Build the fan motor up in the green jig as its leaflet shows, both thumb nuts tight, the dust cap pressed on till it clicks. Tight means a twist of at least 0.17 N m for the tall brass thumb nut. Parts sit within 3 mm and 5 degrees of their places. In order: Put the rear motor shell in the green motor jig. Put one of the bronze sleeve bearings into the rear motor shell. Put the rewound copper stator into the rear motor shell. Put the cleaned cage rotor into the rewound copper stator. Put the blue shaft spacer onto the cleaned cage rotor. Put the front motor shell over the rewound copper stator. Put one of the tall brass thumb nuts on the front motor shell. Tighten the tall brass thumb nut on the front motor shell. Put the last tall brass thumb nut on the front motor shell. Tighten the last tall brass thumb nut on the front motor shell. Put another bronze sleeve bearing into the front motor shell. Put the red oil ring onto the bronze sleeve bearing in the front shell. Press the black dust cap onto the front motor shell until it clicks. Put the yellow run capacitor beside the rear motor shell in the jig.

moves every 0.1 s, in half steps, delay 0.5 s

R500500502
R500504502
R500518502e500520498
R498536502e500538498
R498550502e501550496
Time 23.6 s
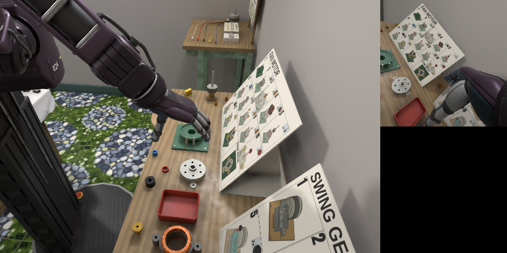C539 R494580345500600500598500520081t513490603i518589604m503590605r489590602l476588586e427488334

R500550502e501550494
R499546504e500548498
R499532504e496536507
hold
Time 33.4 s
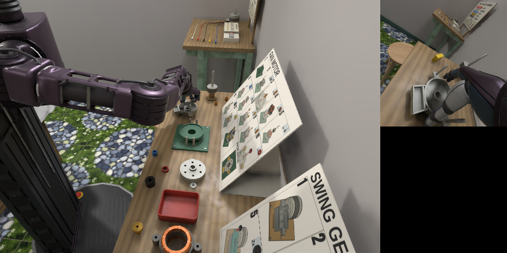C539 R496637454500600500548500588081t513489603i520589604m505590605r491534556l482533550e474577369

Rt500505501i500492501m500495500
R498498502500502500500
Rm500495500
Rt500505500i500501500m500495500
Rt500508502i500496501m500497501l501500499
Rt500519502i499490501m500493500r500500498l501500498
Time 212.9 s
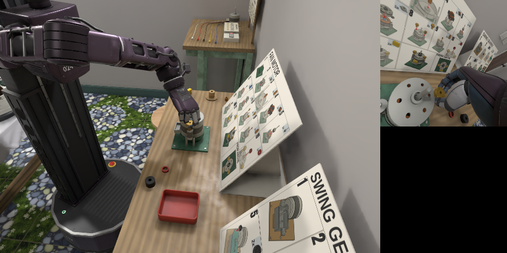C539 R498615400500600500564500423017t511524604i520555606m505553604r492536547l482535543e435545377

Rt501499500m500502501r500499505
Rm500502501r500499505l500498505
R499500504500500500500
Rt500501500m500499500r500500504l501499504
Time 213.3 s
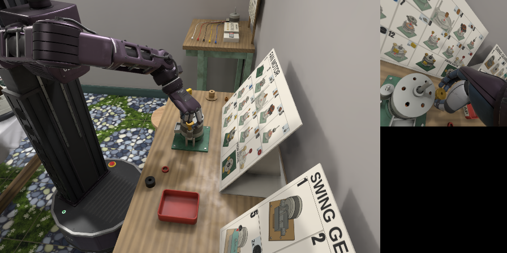C539 R499615400500600500586500449026t512519604i520559606m505557604r492535548l482535543e431544371

Rt500505500i500496500m500495500
hold
R500498502500502500500t500504500m500495500
Rt500503500i500496500
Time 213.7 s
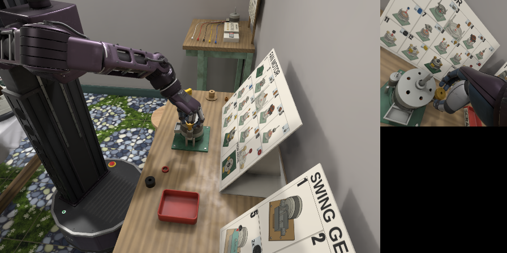C539 R499615400500600500594500467029t512519604i520561605m505559605r492534551l482534546e429544367

R500498502500510500500t501507499i499497500m500497499
R498500502500524500500t502522492i498491497m500490495r500500498l500500498
R498500502500536500500t504535483i498485494m499483491
R498498502498538500500t504533484r500500497e519496527
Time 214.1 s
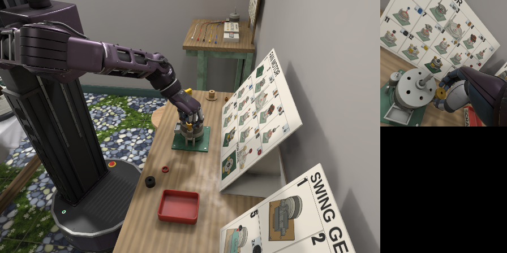C539 R499615400500600500594500467023t513522604i520558605m505556605r492534555l482533550e428544367

R498498500498538500500t503524490i498490497m499487494l501500498
R498498500500538500500t503519493i498493498m500490496r500500498
R498498500500538500500i497492497r500500498l501500498
R498498500500538500500t505518494i498493498m500491497r500500498l500500498
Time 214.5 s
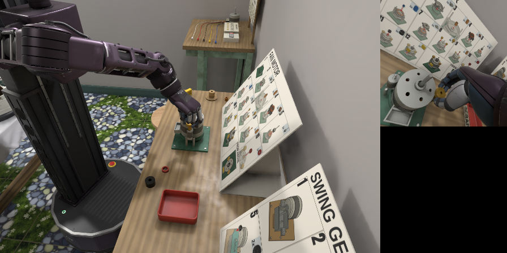C539 R498615400500600500591500459018t513524604i520555605m505554605r492534555l482533550e429545368

R498498500498528500500t506517494r500500498l500500498
R498498500500516500500t507514495i498493498m500493497r500500498l500500498
R500498502500504500500t506512496i498494498m500496498r500500498
Rt506511496l500501499
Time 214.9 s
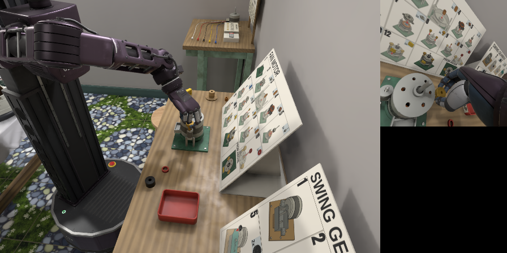C539 R498615400500600500577500437016t510526604i521554605m505554604r492534552l483533547e433545373

Rt506513496r499501498l500501499
Rt506518494i499491498m500494498
Rt507523491i498489496m500492496l500501499
Rt505517494i499492497m500494497
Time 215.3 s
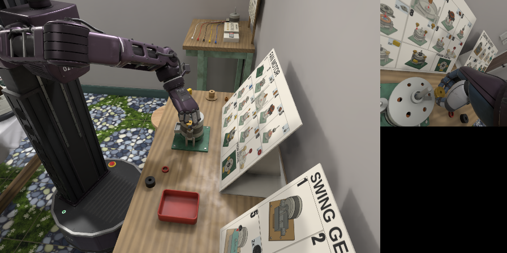C539 R498615399500600500564500423015t510526604i521555605m505552604r492534550l483533545e435545376

Rt501505499i499498499m500498499
Rt500498500i500501500m500502500r500500501l500499501
Rt500496500i500504500m500504500
Rt501496500i500504500m500504500
hold
Rt501497500i500500501m500504500r500500501l501500501
Rm500503501r500500502
Rl500500501
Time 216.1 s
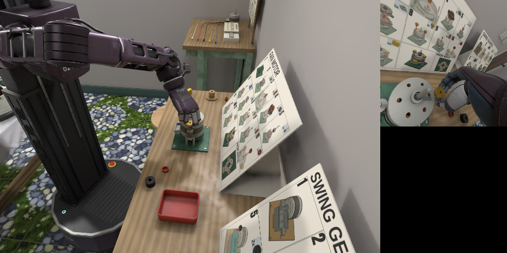C539 R498615399500600500564500423018t510524604i520556604m505553604r491534548l482534544e435545376

Rt501498501l500500501
Rr500499501l500500501
hold
hold
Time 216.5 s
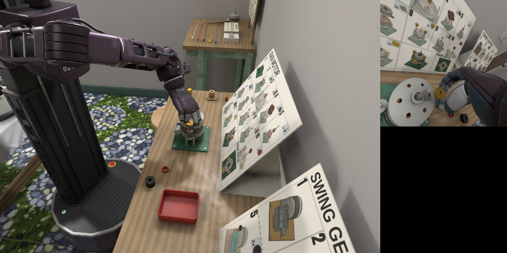C539 R498615399500600500564500423026t511520604i520559605m505558604r491534549l482533545e435545376

R499478504t502495500i500505500m500504500r500500501l500500501e499472506
R502454502500496500500t503493500m500505500r500500503e494450509
R509430496498484500500t502495500i500505500r500501503l500500502e482444498
R515422487500474500500t500499500l500500502e475456484
R528418477500468500500m500501500r500500502e472466477
R537424471500468500500l501500501e478478481
R539442472500474500500l501500501e487492487
